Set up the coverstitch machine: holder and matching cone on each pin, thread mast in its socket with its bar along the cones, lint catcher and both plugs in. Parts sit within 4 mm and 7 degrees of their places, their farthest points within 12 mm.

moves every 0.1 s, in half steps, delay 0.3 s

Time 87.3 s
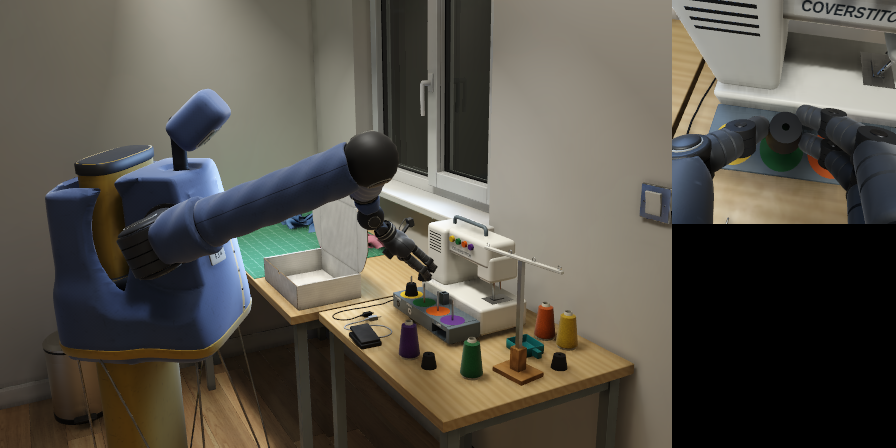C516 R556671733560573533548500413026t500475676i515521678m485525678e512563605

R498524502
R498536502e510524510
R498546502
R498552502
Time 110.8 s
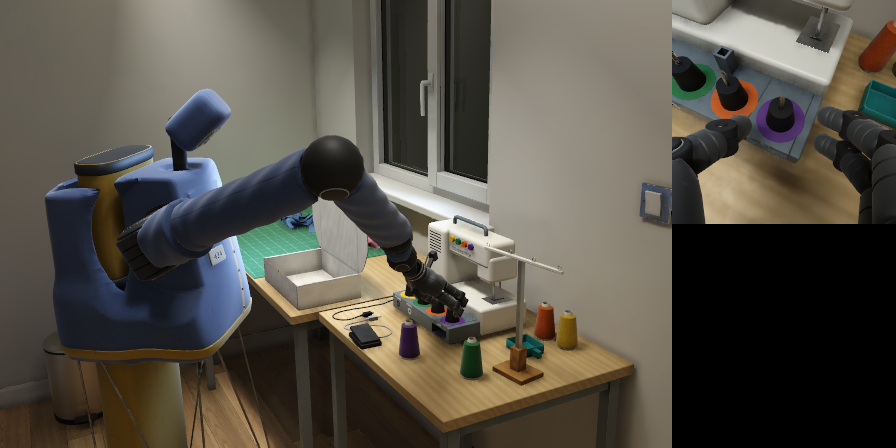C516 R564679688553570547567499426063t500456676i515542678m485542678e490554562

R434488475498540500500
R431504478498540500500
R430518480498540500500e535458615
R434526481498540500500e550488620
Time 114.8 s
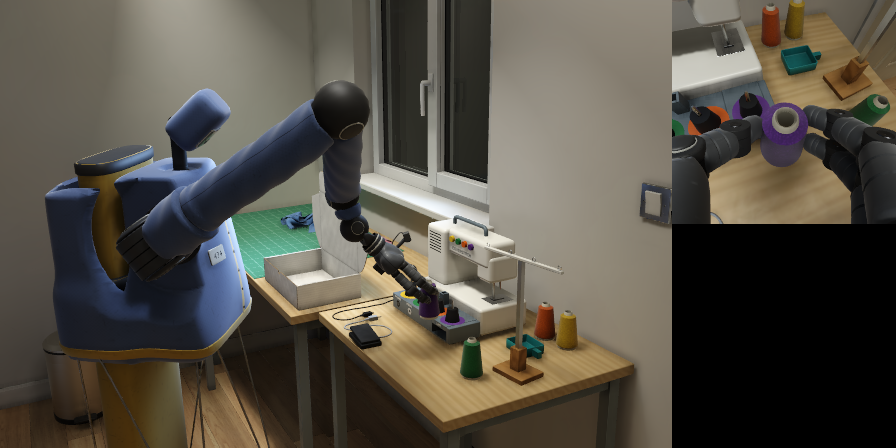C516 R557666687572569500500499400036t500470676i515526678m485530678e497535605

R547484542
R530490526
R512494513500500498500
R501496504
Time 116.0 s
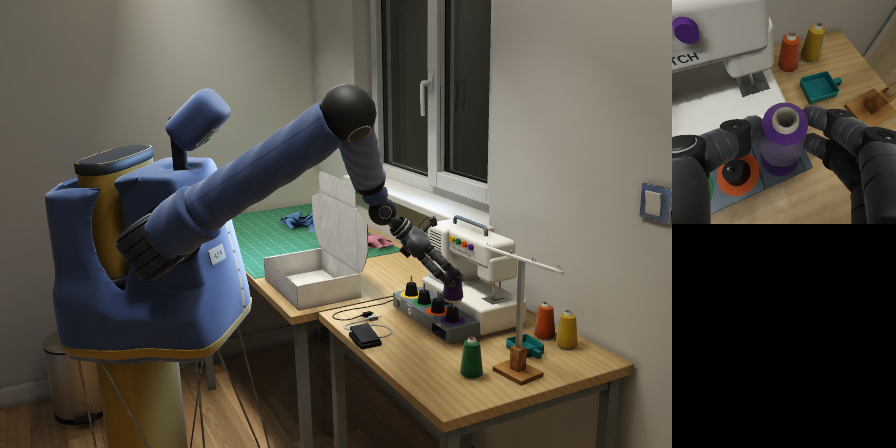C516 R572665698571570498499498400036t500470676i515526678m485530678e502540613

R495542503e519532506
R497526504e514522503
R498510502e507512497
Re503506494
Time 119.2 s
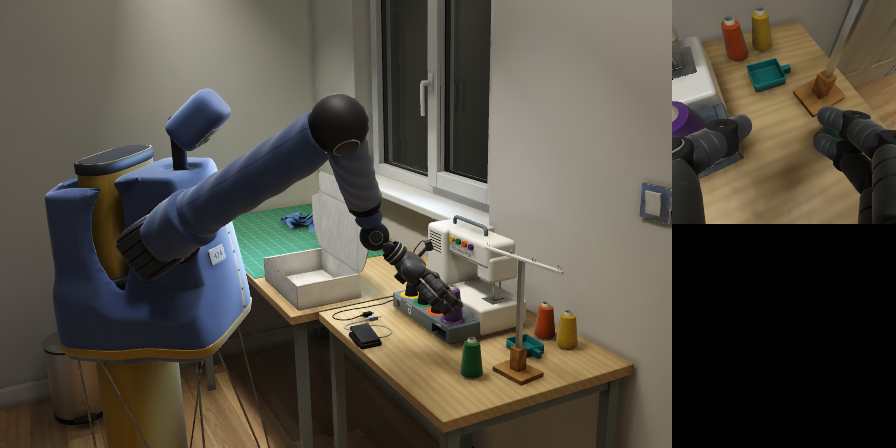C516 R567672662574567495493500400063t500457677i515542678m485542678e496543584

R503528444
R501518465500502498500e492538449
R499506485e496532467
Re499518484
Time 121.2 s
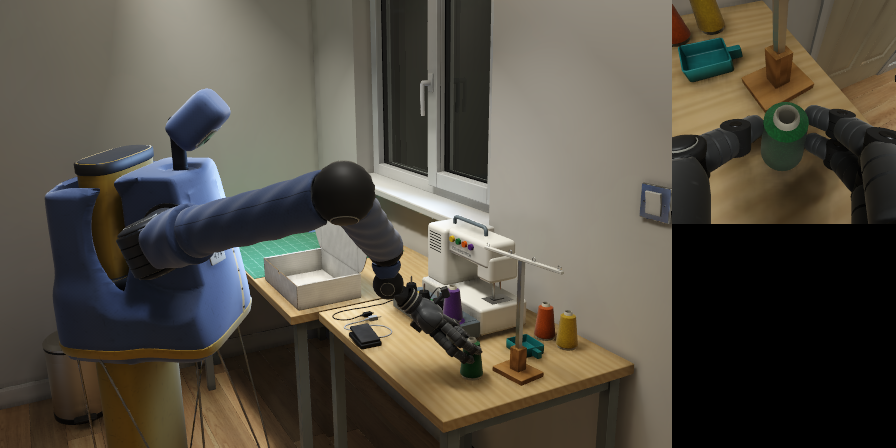C516 R575692643576564492490499400039t500469677i515528678m485532678e497570561

Rt500512497i500493498m500491498
hold
R497496504t500511497
R498484502
R499466504m500491498
R496438511
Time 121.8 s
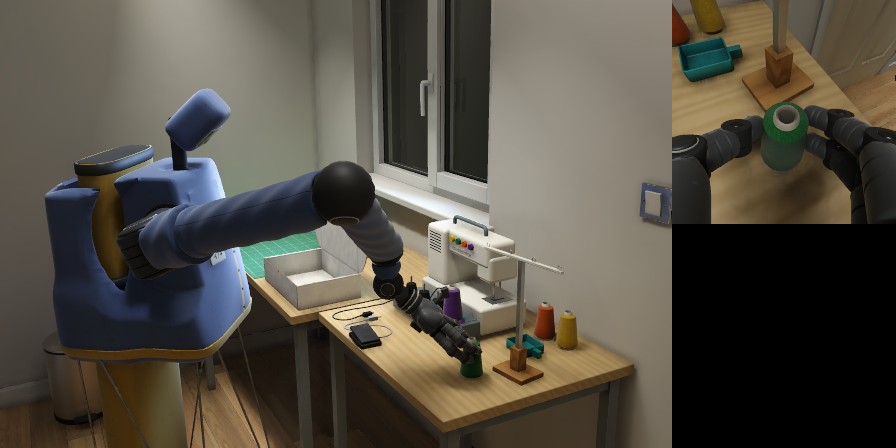C516 R575692643576564492491500400036t500471677i515527678m485531678e497570561

R490418522
R478422551
R467440577e518442583
R461454594
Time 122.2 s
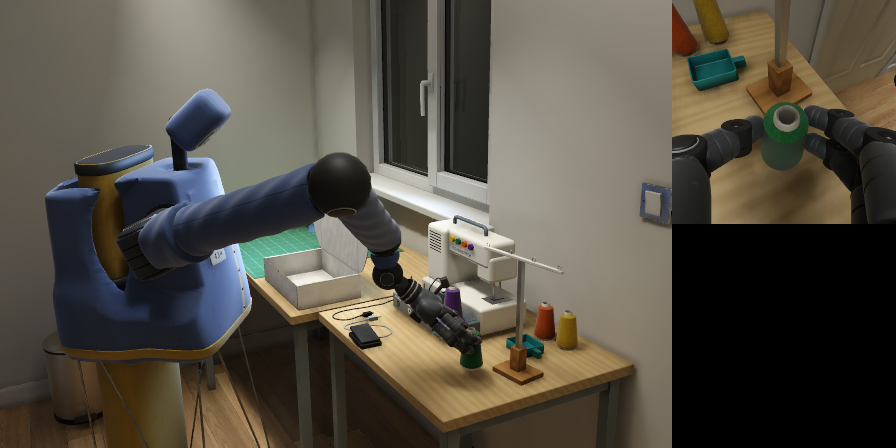C516 R574681645576564493491500400036t500471677i515527678m485531678e494562562

R458462598
R459464596
R461466596e520460614
R464468601e516462617
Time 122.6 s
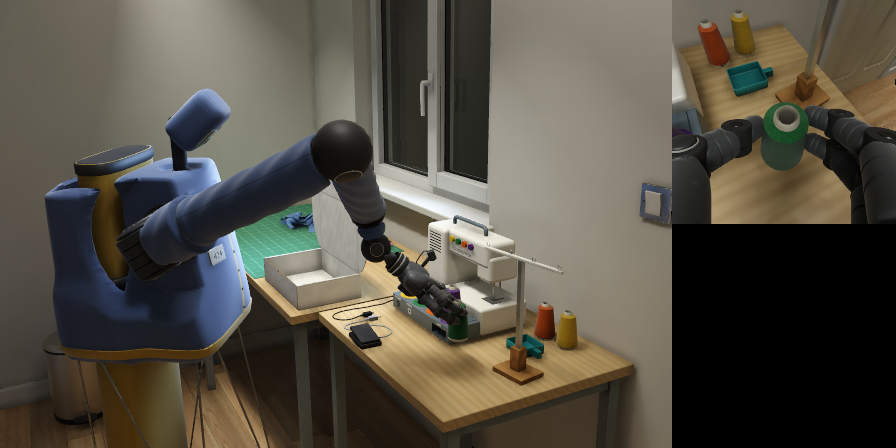C516 R566670663576564493491500400036t500471677i515527678m485531678e499550581

R466472603
R470476602e499458622
R474478601500502500500e473426648
R480480604e460426651
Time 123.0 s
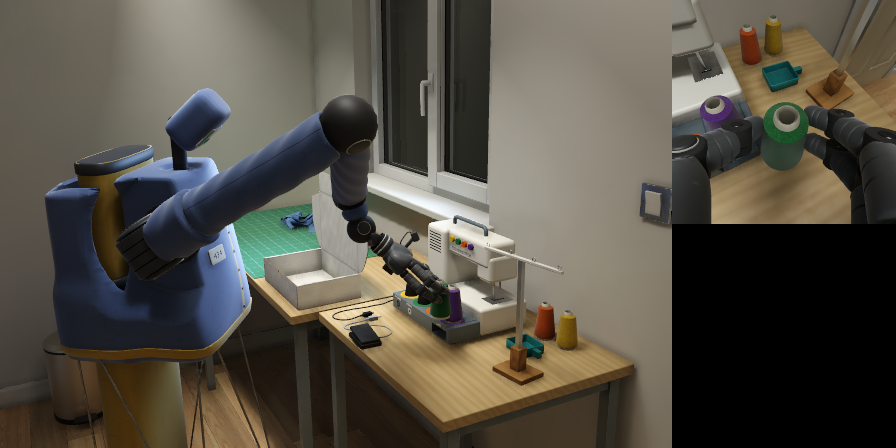C516 R558664683576564492490500400036t500471677i515527678m485531678e502542606

R487484608e476462624
R495490607e493498597
R504492605e502512584
R508494604e503518580
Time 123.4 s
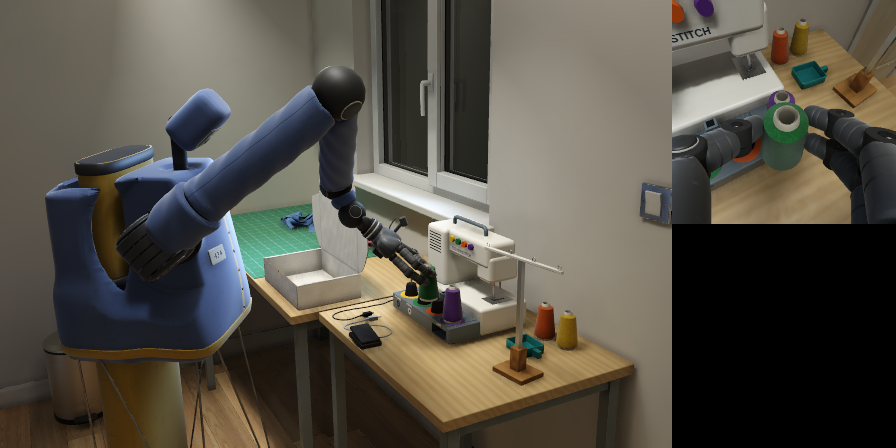C516 R554661705576564491489499401036t500471677i515527678m485531678e496529637

R509492598
R506496575
R503496547e516526522
R502498521e518524501
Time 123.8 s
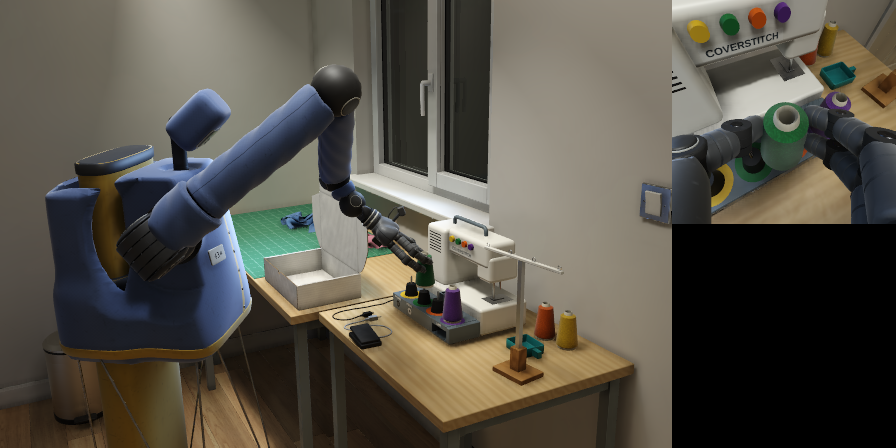C516 R555660727576565491489499401036t500471677i515527678m485531678e495531655

Re511514494
R498498500
hold
hold
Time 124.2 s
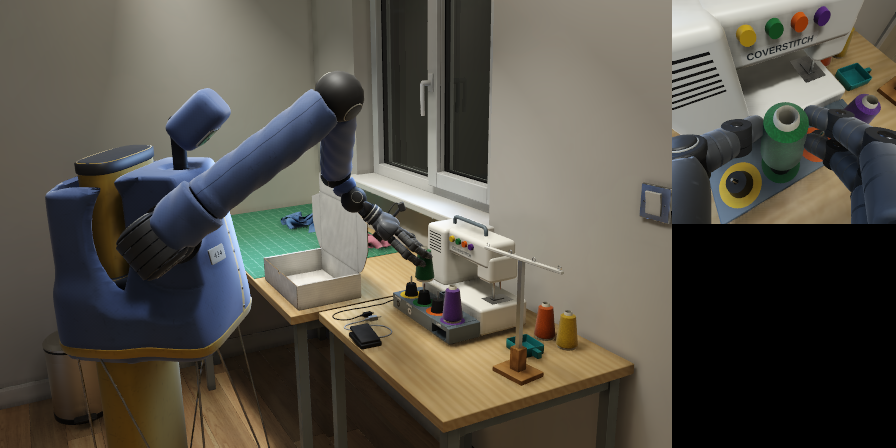C516 R556660733576565491489499401036t500471677i515527678m485531678e497535659

hold
R498496498
hold
hold
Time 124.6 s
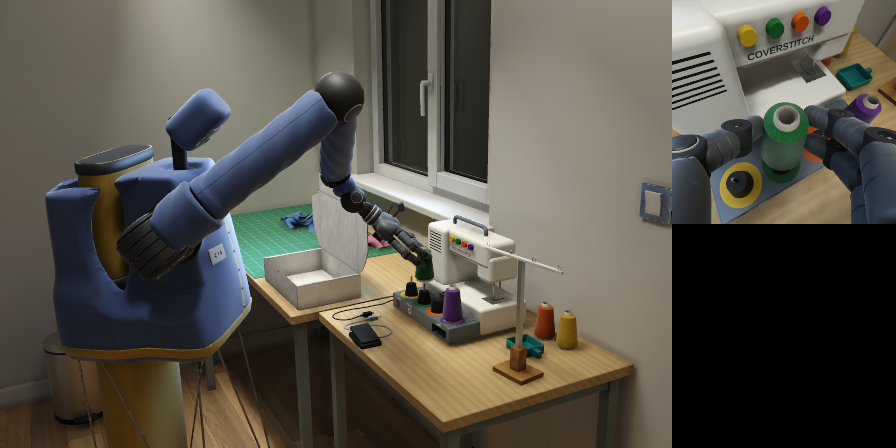C516 R556660734576564492490500401036t500471677i515527678m485531678e497535659

R498498500
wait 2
R496510499498500502500
R496526501498498502500
R496544501
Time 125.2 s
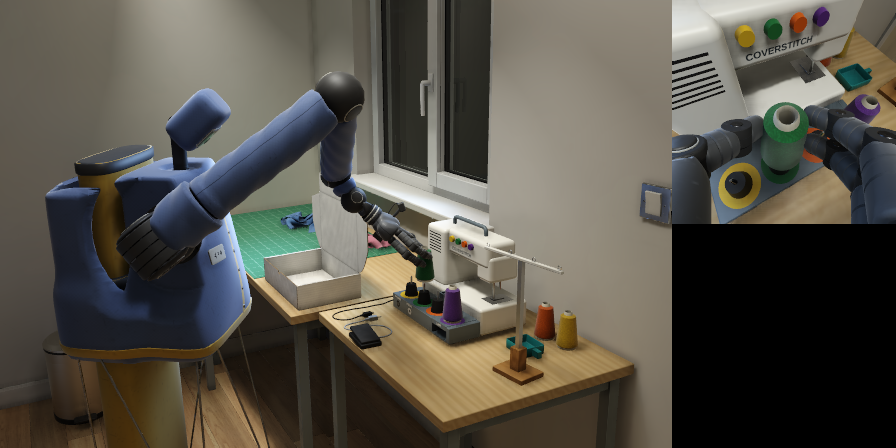C516 R556660733576564492490500401036t500471677i515527678m485531678e497535658

R498554502e532552504
R498558502e536560505
R498556500
R496540499e524542505
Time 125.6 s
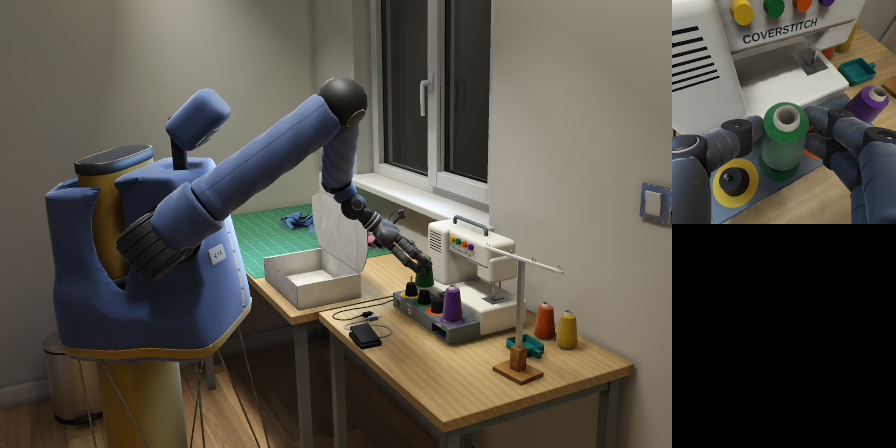C516 R556669733576565492490499400036t500471677i515527678m485531678e501541660

R496524501500500500500e522538494
R498510500e514522492
Re507510495
hold
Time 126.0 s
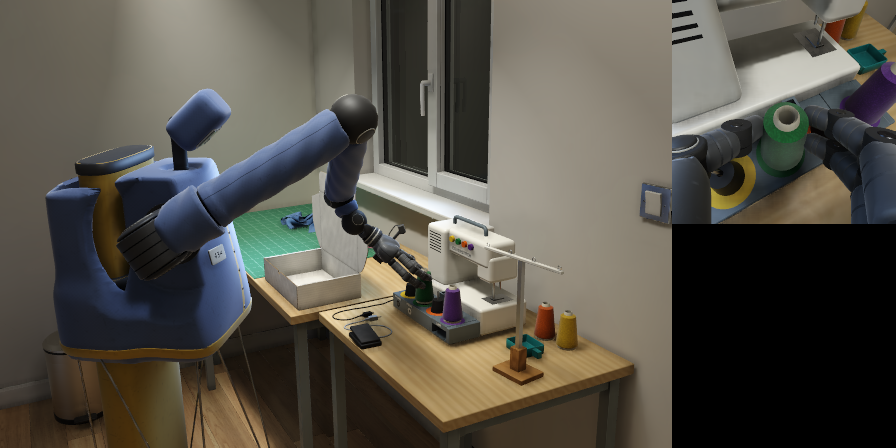C516 R556678733576565492490498400036t500471677i515527678m485531678e506550662

R498500502
R498498500
hold
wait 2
Rt500509497i500494498m500492498
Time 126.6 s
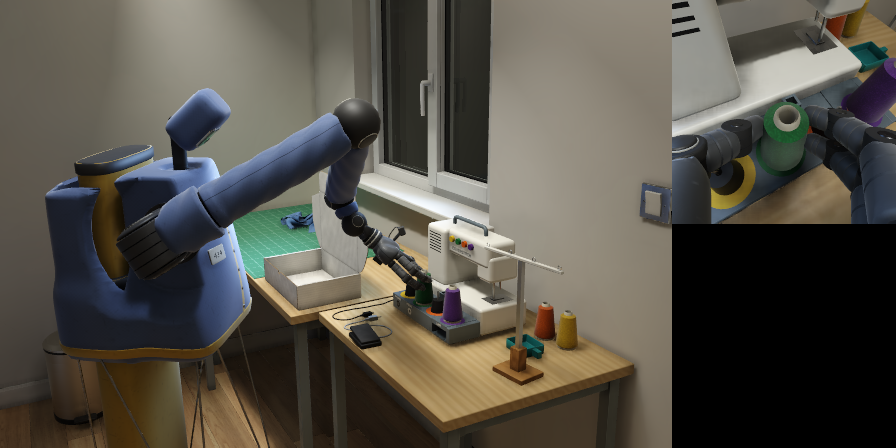C516 R556678733576565492490499400036t500471677i515527678m485531678e507551661

Rt500504499i500498499m500497499
Rt500499500i500501500m500501500
Rt500498500i500502500m500502500
Rt500497500i500503500m500503500
Rt500496500i500504500m500504500
Rt500493500i500507500m500505500
Rt500495500m500502500
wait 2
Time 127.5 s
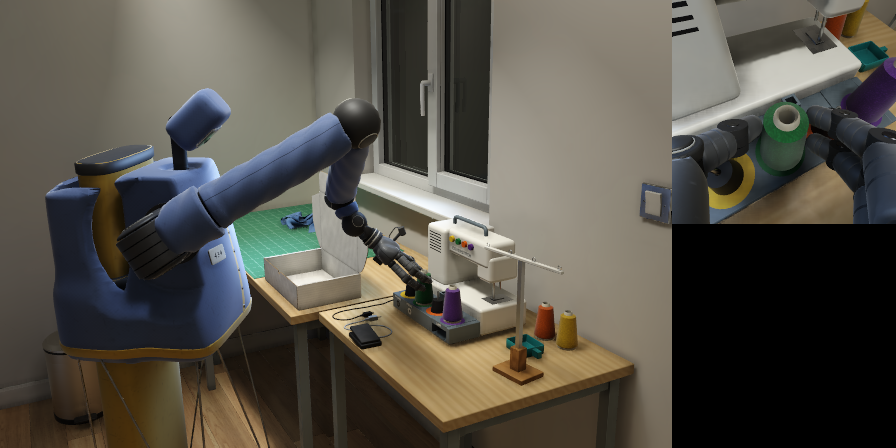C516 R556678733575565492490499400046t500465677i515532678m485536678e507551661

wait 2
R487490502t500494500i500506500m500506500
R475478503
R458456504501502504500
R451436499501504506500
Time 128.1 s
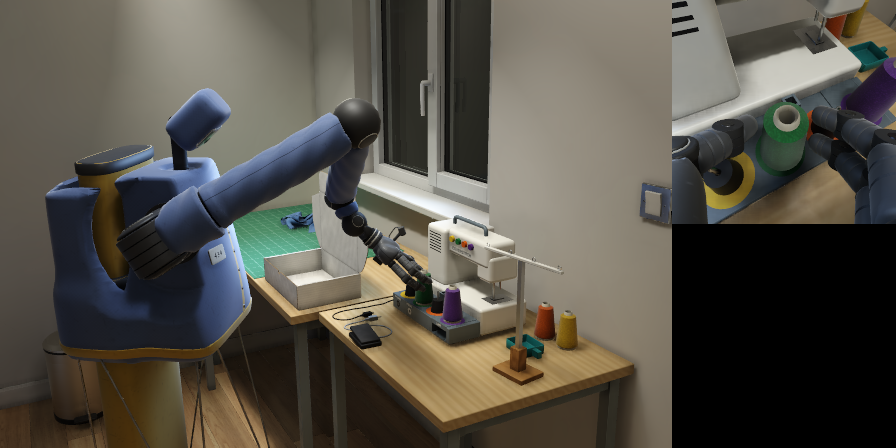C516 R556678733575565492490498400052t500462677i515536678m485537678e506550661

R476424479500506508500e469434459
R510420461502506511500e456414443
R539422448504506511500e446406434
R554426445504504511500e458428423
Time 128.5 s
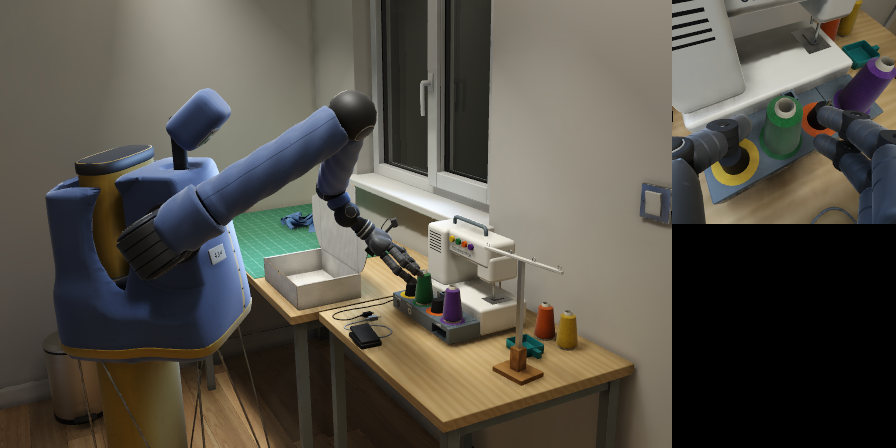C516 R548670733574567491489499401062t500457677i515542678m485542678e504545660

R562430445502504511500e479462410
R566434442502504511500e494484407
R568438442502506511500e496492414
R568438444502506511500e495494424
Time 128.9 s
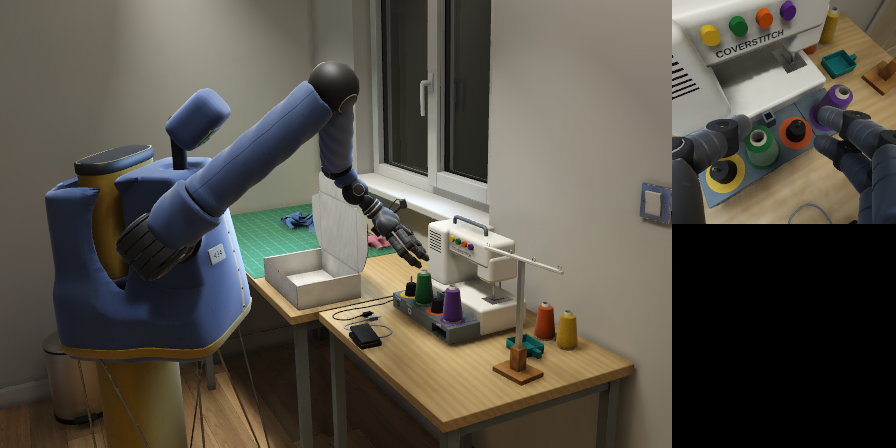C516 R556653722568573490485500401063t500457677i515542678m485542678e493525642

R568440446502504509500e495498432
R570442446502504509500e495500440
R574448443502506509500e500504449
R578456444502506509500e504510460
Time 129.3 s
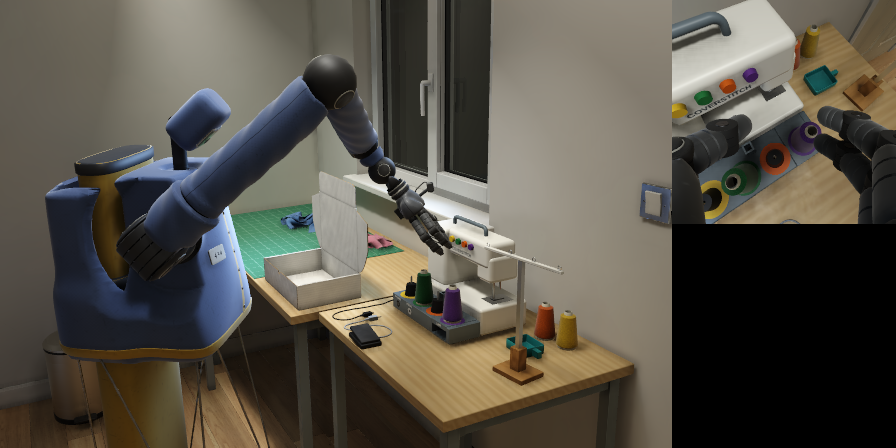C516 R571640710561578488481500402063t500457677i515542678m485542678e491523626

R582466445502506509500e510516469
R584480447502504509500e518524479
R586504454502504509500e528538491
R585530462502506509500e538550503
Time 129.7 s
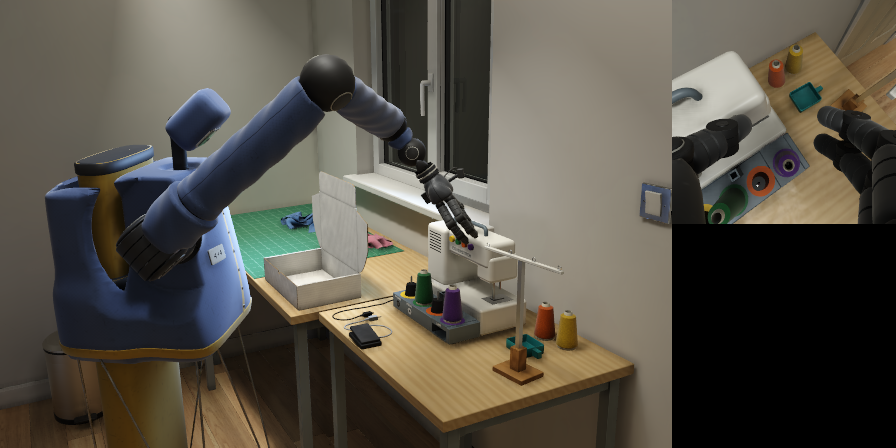C516 R588630697555583488477500403063t500457677i515542678m485542678e491525617

R581552473502506509500e548564514
R578564478503506507500e557578513
R572574484503504507500e557584519
R570576485501504506500
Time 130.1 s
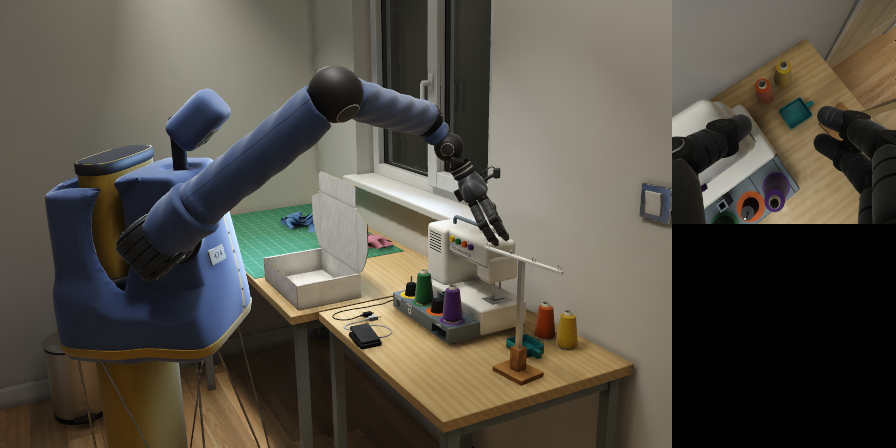C516 R606633687548587488474501404063t500457677i515542678m485542678e499534617

R567576489501506506500
R565578492502506509500
R565580492502504509500
R565580492503504507500
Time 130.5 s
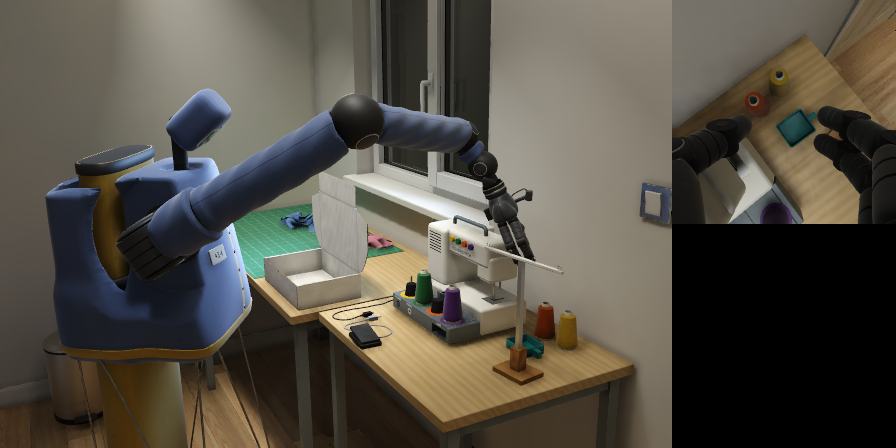C516 R623649683541590488470500404063t500457677i515542678m485542678e509550623

R562580494501504506500
R556574497501504506500
R541554500501504504500e528596556
R524534501
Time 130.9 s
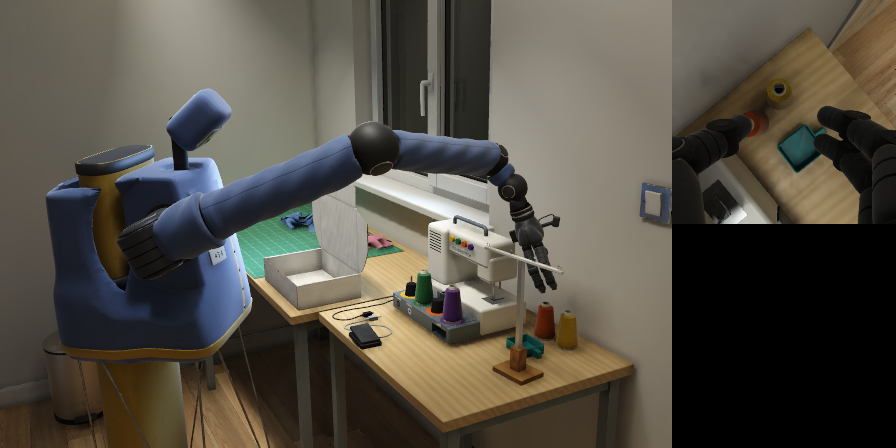C516 R637667681534593488467500406063t500457677i515542678m485542678e517568634

R510516500
hold
R498496502500500500500
hold
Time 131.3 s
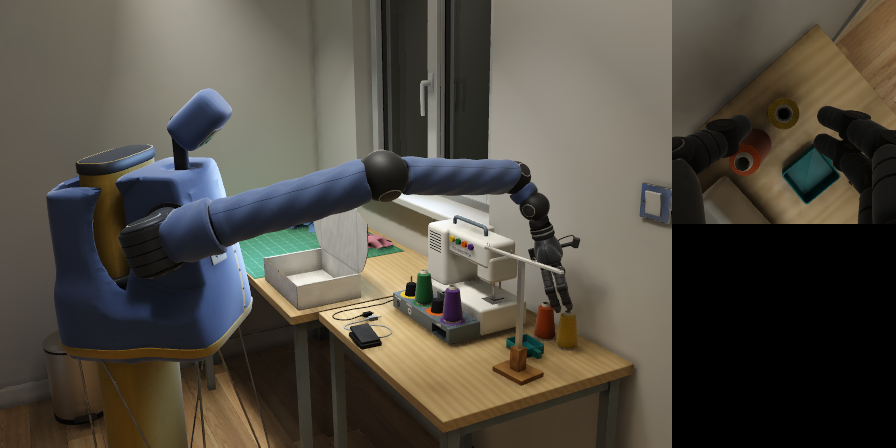C516 R645678680530595489465500406063t500457677i515542678m485542678e521581642

hold
hold
R496498501
R498504502t500505500i500495500m500495500
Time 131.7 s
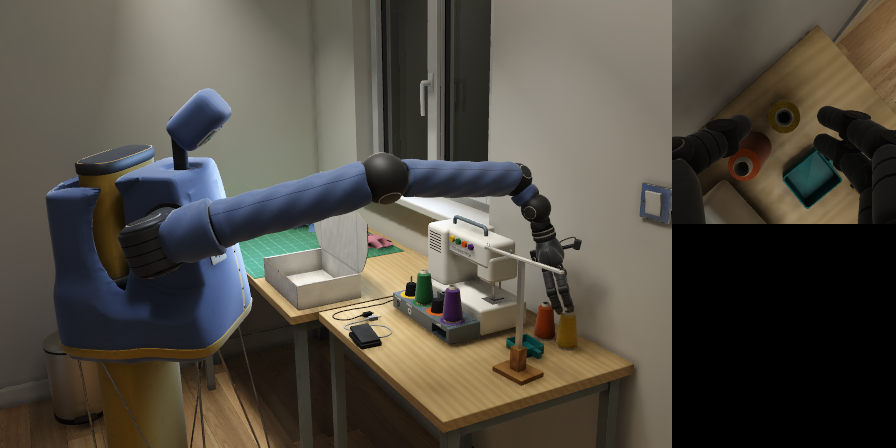C516 R645678680530595489465500406063t500457677i515542678m485542678e521581642

R500516500
R500528500t500505500i500495500m500495500
R502536498498500498500t500505500i500495500m500495500
R502538498t500505500i500495500m500494500
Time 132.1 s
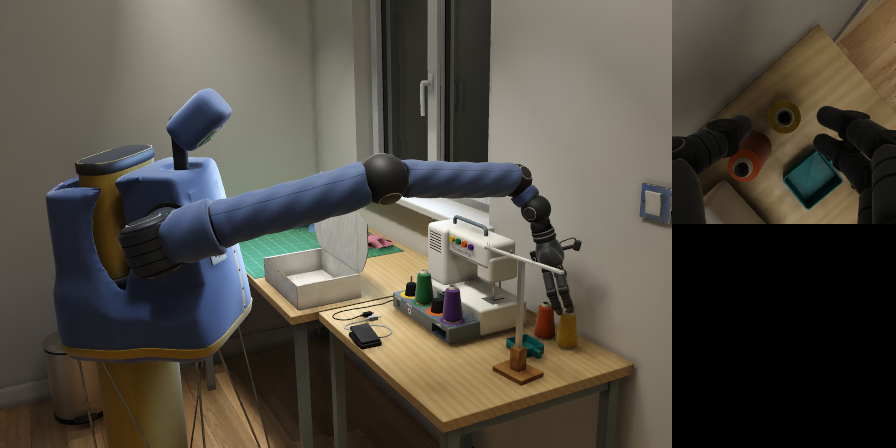C516 R645679680530595489465500406057t500460677i515539678m485539678e521582642

R502534498t500505500i500495500m500494500
R502528498t500505500i500495500m500494500
R502524500t500505500i500495500m500494500
R502516500t500505500i500495500m500494500
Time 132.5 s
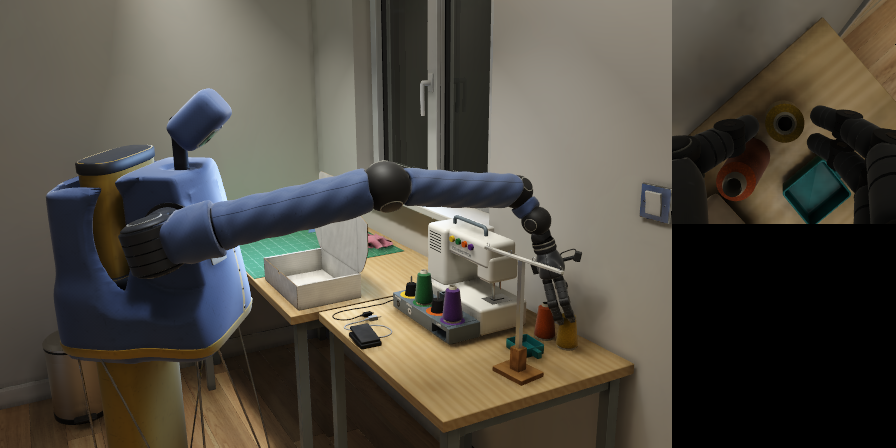C516 R647688680530594488465500406045t500465677i515534678m485533678e522587642

Rt500505500i500495500m500494500
R498500500t500501500i500499500m500499500
Rt500505498i500497499m500496498
Rt500509497i500495498m500493498
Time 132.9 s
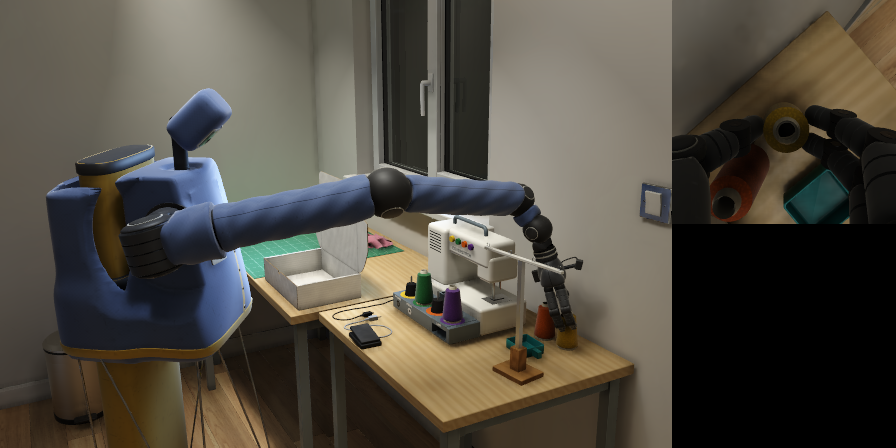C516 R647691680531594488465500406037t500470677i515529678m485528678e523590643

Rt500511497i500493498m500492498
Rt500510497
Rm500492498
hold
R496492499
R496478499
R492452500
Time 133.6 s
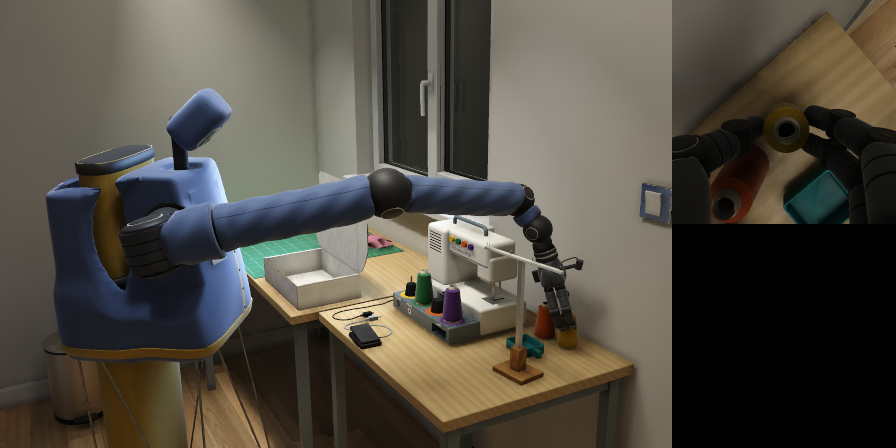C516 R648692680531594488465500406035t500471676i515528678m485528678e523590643

R482424500
R465404499
R447402498
R438404496
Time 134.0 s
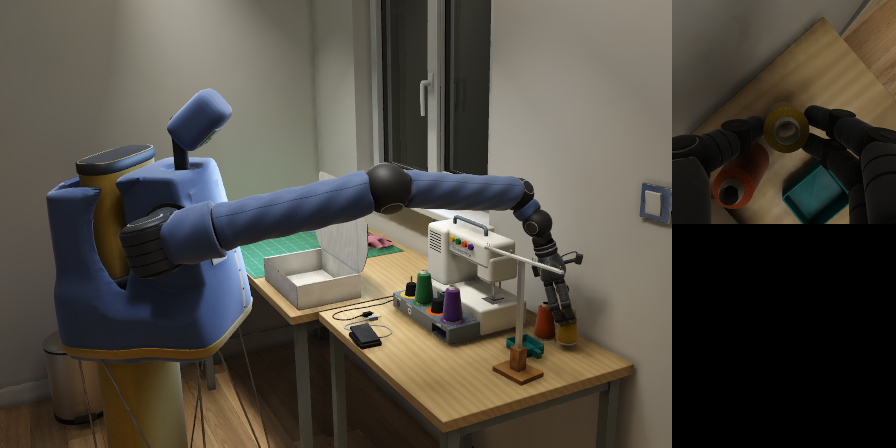C516 R646683679531594488465500406035t500471676i515528678m485528678e522583641

R433406497
R433406497
R433408501
R428410504
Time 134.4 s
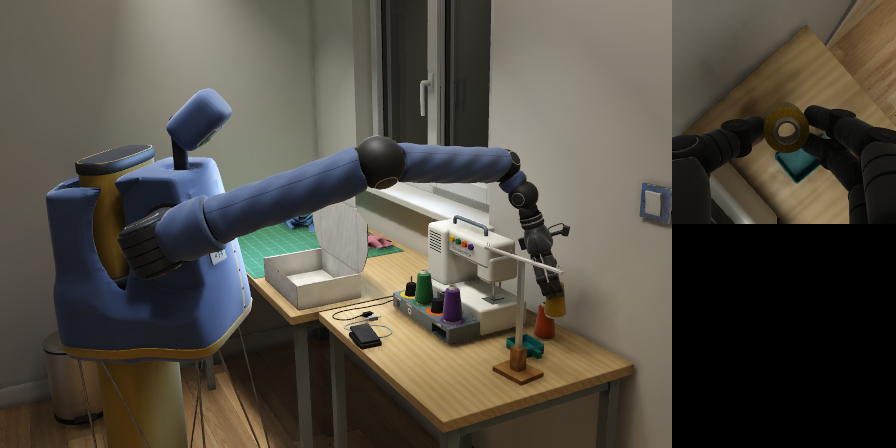C516 R634663679532594488465500406035t500471676i515528678m485528678e516565629

R425414510e461424482
R420420515e457422490
R414428524e460432488
R410442535e455432499
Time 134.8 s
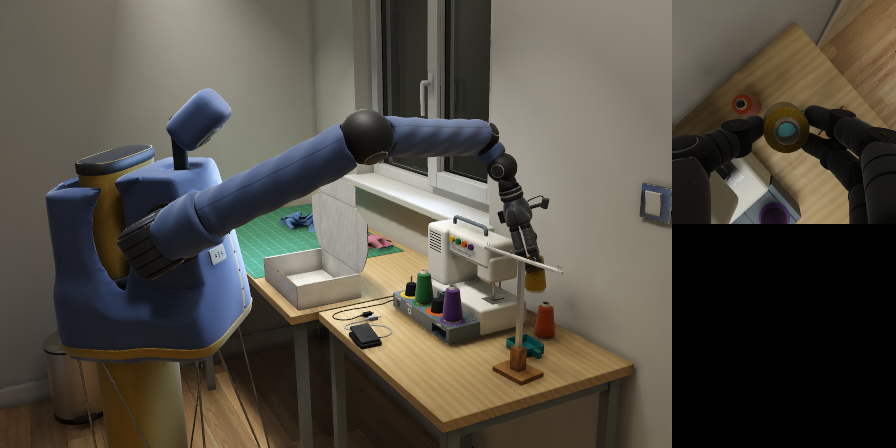C516 R619644679532594488465500406035t500471676i515528678m485528678e508548620

R407460547e459438510
R407476559e473460515
R412488573e486478520
R419498580e486476538
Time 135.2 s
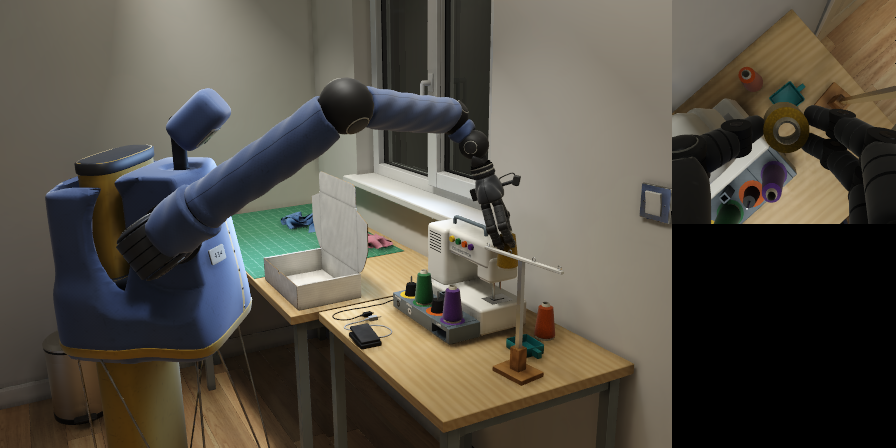C516 R600632685532594488465500406035t500471676i515528678m485528678e498532618

R424506585e481468557
R427512592e488480561
R433514593e499498559
R437518594e505508558
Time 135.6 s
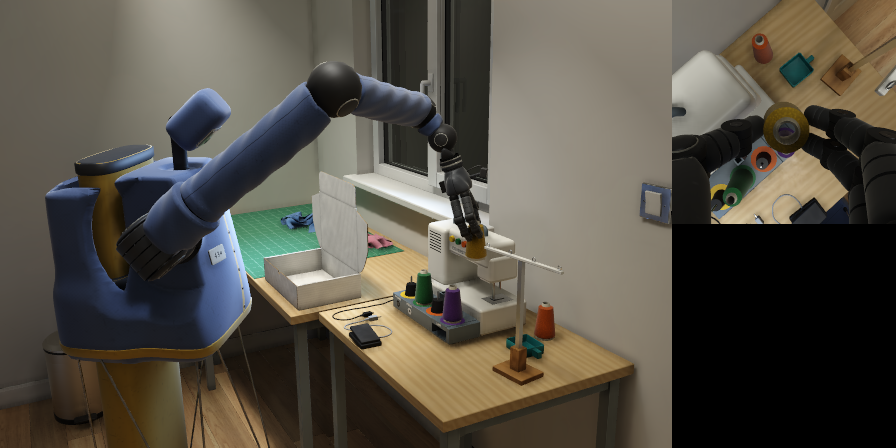C516 R583631701531594488465500406035t500471676i515528678m485528678e493525625

R439522592e508510561
R439526592e510514563
R441534592e510518565
R442542589
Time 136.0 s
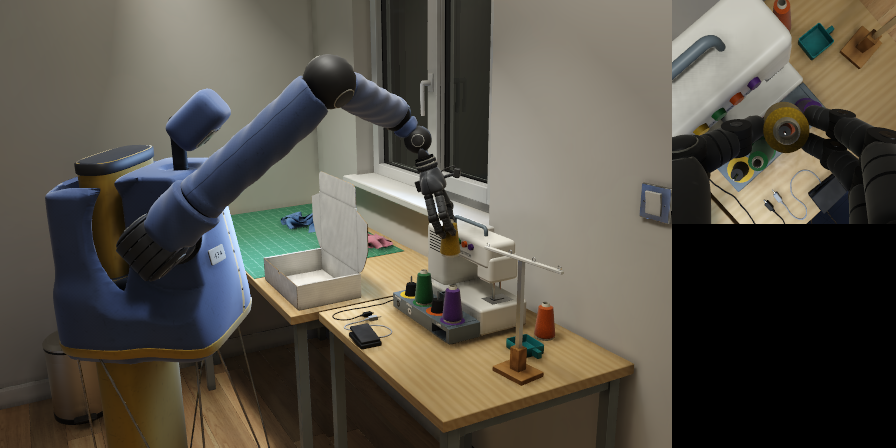C516 R569636720531594487465499406035t500471676i515528678m485528678e492524638

R445550583
R449558576
R452566566
R459562551e527550538
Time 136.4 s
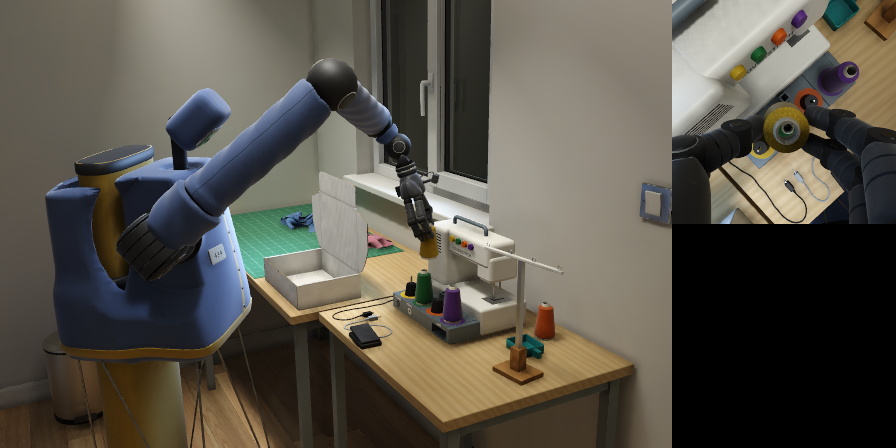C516 R557645739531594487464499407035t500471676i515528678m485528678e494528652

R471546533e531550520
R484526517e527542505
R493510505
hold
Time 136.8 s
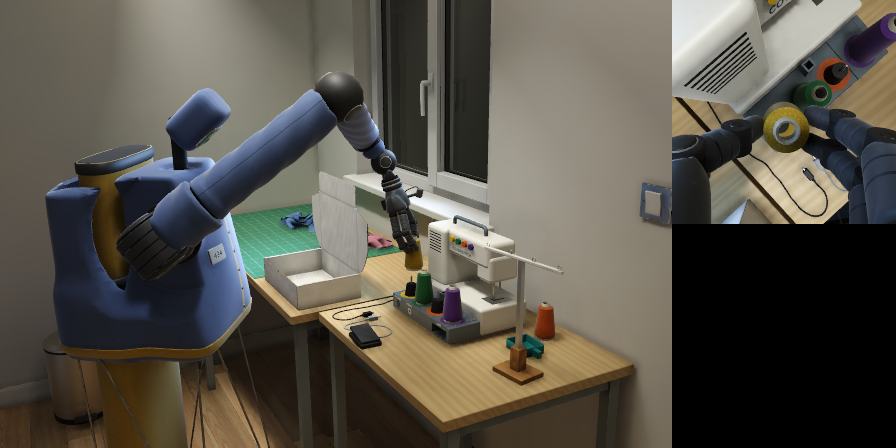C516 R549658750531594487465499406035t500471676i515528678m485528678e498537662

hold
hold
R498510500
R498526500500498502500
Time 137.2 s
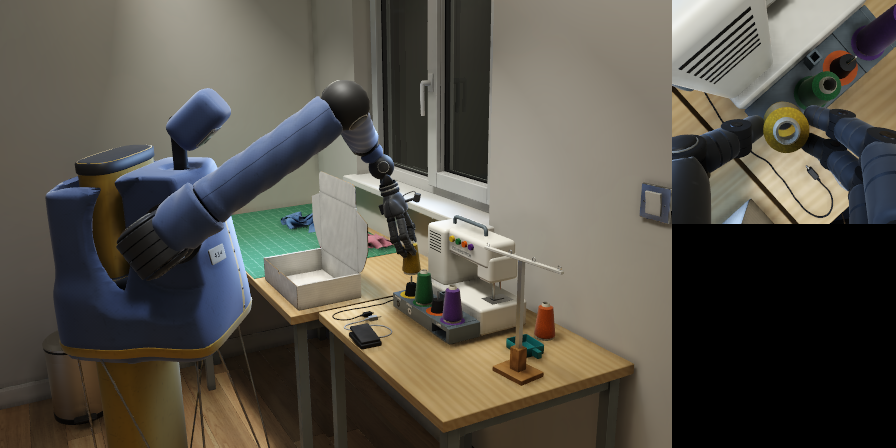C516 R548659751531594488465499406035t500471676i515528678m485528678e500540662

R498542500
R500552500
R498556502
R498552500e526548501
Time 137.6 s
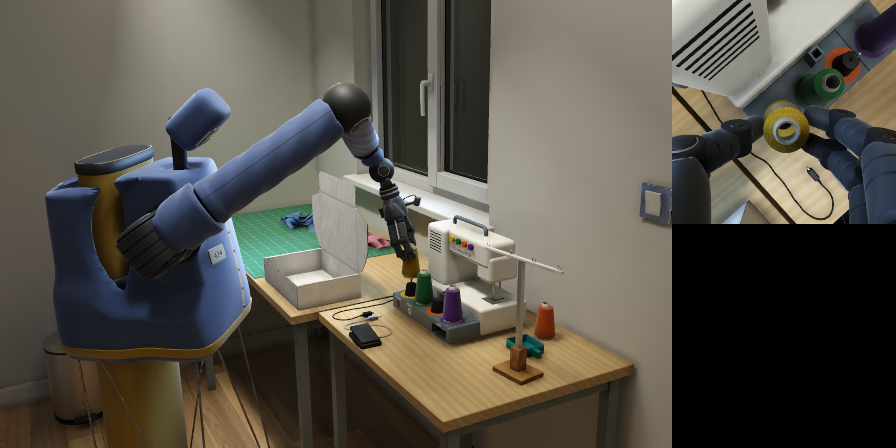C516 R548665751530595488466499406035t500471676i515528678m485528678e502543662

R496538499e525544497
R498524500e515528499
R498510500
hold
